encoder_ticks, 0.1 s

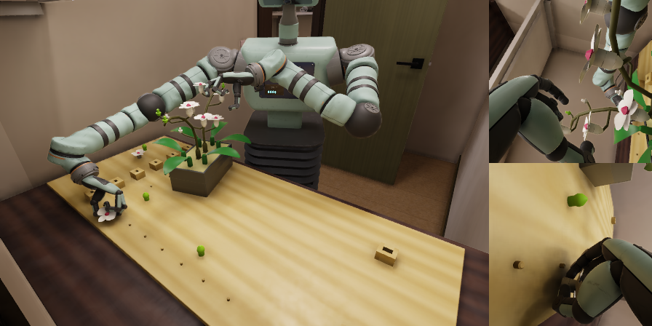R joints 58 52 -23 34 134 -99 -105, 627 -412 18, 53 12 -84, -24 97 -1, 4, tips 15 25 90, 16 48 91, 5 37 60. L joints 80 16 -56 126 42 -92 59, 383 -170 257, 63 -33 -70, -16 82 -54, 39, tips 13 -4 96, 13 -75 97, 5 -36 62. Torso joints 208. Base. Camera 1087 38 474, -85 -17 -49, -18 98 -3
2712,2635,1790,2437,3576,916,854,4,15,25,90,16,48,91,5,37,60,2958,2225,1414,3485,2524,999,2718,39,13,-4,96,13,-75,97,5,-36,62,208,0,0,2048

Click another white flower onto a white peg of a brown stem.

2711,2646,1793,2460,3581,910,876,0,15,29,89,16,44,90,5,36,57,2958,2224,1414,3486,2524,998,2718,39,13,-5,96,13,-74,97,5,-36,62,208,0,0,2048
